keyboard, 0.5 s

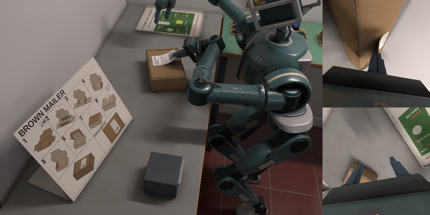R 10 782 1479, -21 98 -1, 60 14 78, 76. L 75 838 1241, -80 50 32, -55 -83 -8, 0. Base. Camera 946, 1 69 73, 100 -1 0

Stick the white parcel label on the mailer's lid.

L> d8 r5 w2 z18
